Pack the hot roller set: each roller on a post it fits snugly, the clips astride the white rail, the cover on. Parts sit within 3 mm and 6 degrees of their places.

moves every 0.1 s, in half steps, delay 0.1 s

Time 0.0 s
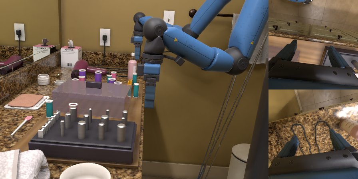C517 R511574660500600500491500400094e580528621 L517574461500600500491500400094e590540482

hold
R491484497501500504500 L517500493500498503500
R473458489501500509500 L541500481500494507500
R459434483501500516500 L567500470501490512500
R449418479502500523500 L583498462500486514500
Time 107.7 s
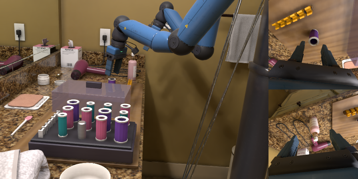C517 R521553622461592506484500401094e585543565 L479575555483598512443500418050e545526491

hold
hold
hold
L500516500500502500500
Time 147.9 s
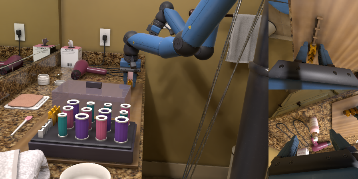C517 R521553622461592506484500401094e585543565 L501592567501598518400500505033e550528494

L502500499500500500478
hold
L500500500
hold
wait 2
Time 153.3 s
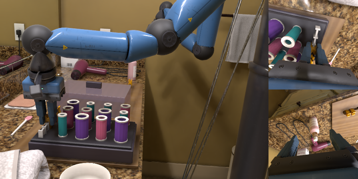C517 R521553622461592506484500401094e585543565 L445580424501598517400500506022e521518437

hold
L500496500
L500472500500500503500
L501446502
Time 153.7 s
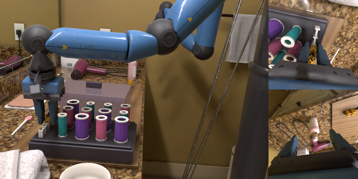C517 R521553622461592506484500401094e585543565 L445578424500599517400499507025e521518437

L507426517497500507500
L511420536497500509508
L522438563500500510500
L531458586500500507500
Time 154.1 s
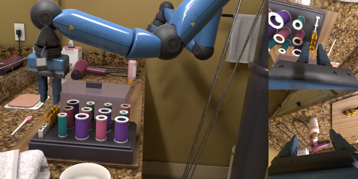C517 R521553622461592507484500401094e585543565 L447562432494599516400493506025e526523441

L537480596501500504500
L538496600501502504500
L539506602
L538508600504500499500
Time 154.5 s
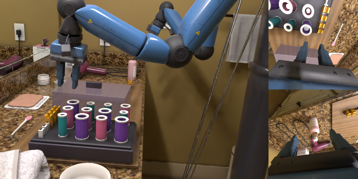C517 R521553622461592506484500401094e585543565 L455560454490598515401489507033e536531450

L538510600
L538510600504500499500
L538510600503500498500
L537510599502500496500
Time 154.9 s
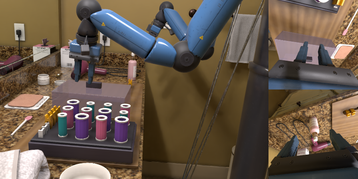C517 R521553622461592507484500401094e585543565 L464562475491598518401490506033e543534458

L537510599502500496500
L539510597503500493500
L540510599501500492500
L540510599500500493500
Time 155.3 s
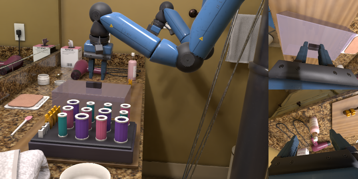C517 R521553622461592507484500401094e585543565 L472565497496598518400494506033e546535465

L539510597500500493500
L539508597500500493500
L539508597498500494500
L539510597
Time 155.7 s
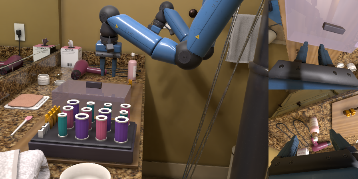C517 R521553622461592507484500401094e585543565 L481567519500599517400499506033e547534473

L537510599502500499500
L537510599
L537508599
L537508599
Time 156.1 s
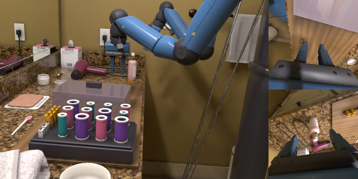C517 R521553622461592507484500401094e585543565 L489569541501599517400500506033e548532482

L539512597
L537516596
L535522595
L534530591
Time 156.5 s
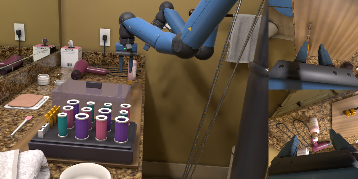C517 R521553622461592507484500401094e585543565 L497573562501599517400500506033e548528492

L526538565
L513542537
L504528517
hold
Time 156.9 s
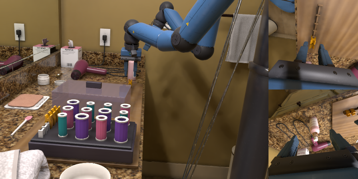C517 R521553622461592506484500401094e585543565 L501581573501599517400500506033e548524498

hold
hold
L502516499
L502534499500498500500
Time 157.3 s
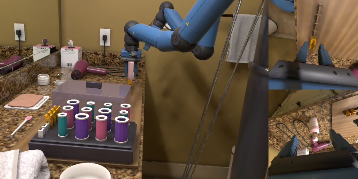C517 R521553622461592506484500401094e585543565 L501582572501598518400500506033e548525498

L502540499
L500534500
L500528500
L500522500
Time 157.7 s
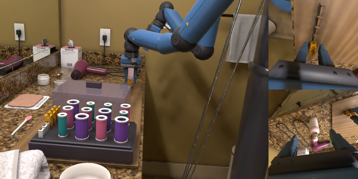C517 R521553622461592506484500401094e585543565 L501590572501598517400500505033e548524498

L500512500
hold
hold
L500500497500500500478
L500500497
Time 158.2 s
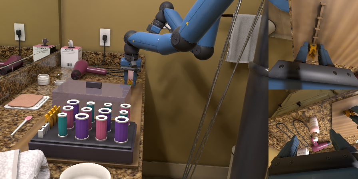C517 R521553622461592506484500401094e585543565 L501592572501598518400500505033e548524498

hold
hold
hold
hold
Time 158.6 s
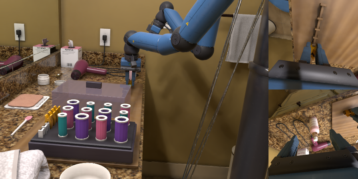C517 R521553622461592506484500401094e585543565 L501592572501598518400500505018e548524498

L500494500
L500468500500500500492
L499440496
L492422479
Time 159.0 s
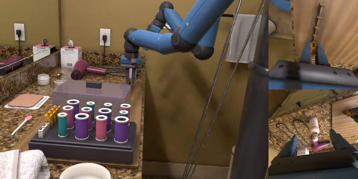C517 R521553622461592506484500401094e585543565 L501585572501598518400500505018e549525497

L485418457
L476430434
L468448415
L464464406
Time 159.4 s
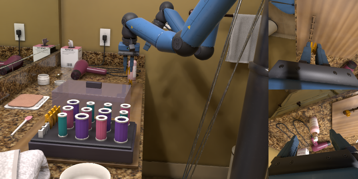C517 R521553622461592506484500401094e585543565 L496570559501598518400500505018e548529490

L463476401
L465486400
L464490399500502500500
L462490400501502502500
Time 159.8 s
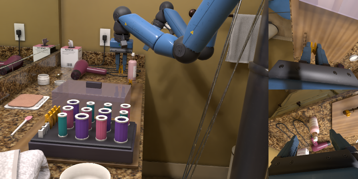C517 R521553622461592506484500401094e585543565 L488566537501598518400500506018e548533480

L463490401501500504500
L463490401502500506500
L463492401503500508500
L460490401501500509500
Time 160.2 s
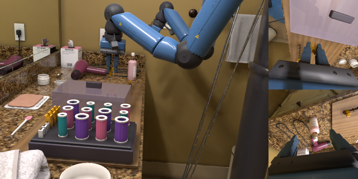C517 R521553622461592506484500401094e585543565 L480563515497598521400495506018e548535470

L460490401500500510500
L460490401499500508500
L463490401499500508500
L463490401499500508500
